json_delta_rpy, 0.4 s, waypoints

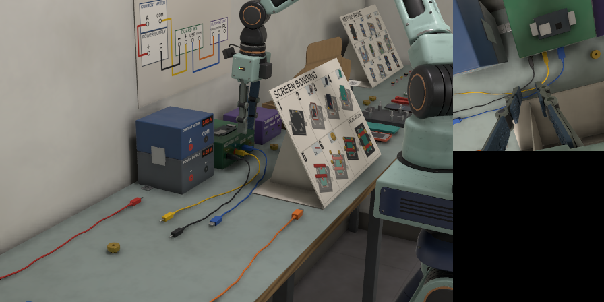R 530 -120 140, 7 0 -100, -1 -100 0, 30. Base. Camera -245 1341 659, 47 -82 -34, -87 -50 0

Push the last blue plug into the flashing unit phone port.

{"arm": {"position": {"x": -45.7, "y": 158.2, "z": 6.0}, "rotation": {"roll": -0.3, "pitch": 0.0, "yaw": 8.7}}}
